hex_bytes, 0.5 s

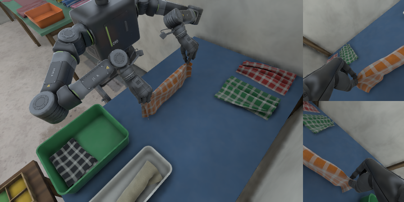R -93 591 467, 0 100 0, 74 0 -67, 0, tips 15 36 125, 17 50 125, 6 45 64, -10 43 57, -22 41 52. L 124 591 708, 0 100 0, -75 0 67, 0, tips 13 -37 125, 17 -50 125, 6 -44 65, -10 -42 57, -22 -41 52. Base. Camera 740, -9 79 61, 99 12 0

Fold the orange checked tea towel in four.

7F586389181D7F7800FFF8008008008008008008008008008008008008008008007F87A28967E3809800FFF800800800800800800800800800800800800800800800800800800
